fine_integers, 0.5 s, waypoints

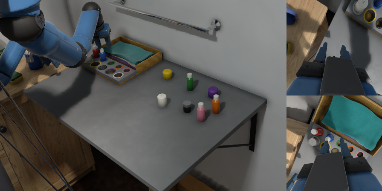R 632 164 114, 31 21 -93, 56 -83 0, 38. L 410 290 92, 36 8 -93, 22 -98 0, 46. Base. Camera -323 -1036 846, 57 59 -57, 65 -75 -12
63172,16435,11358,-28487,-8690,-5490,3751,40994,29034,9196,-30259,-3389,-5834,4557,0,0,0

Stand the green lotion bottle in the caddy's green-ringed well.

64905,-3471,11768,-30135,-4212,-5216,4211,41004,28950,9224,-30245,-3386,-5833,4557,6,15,3
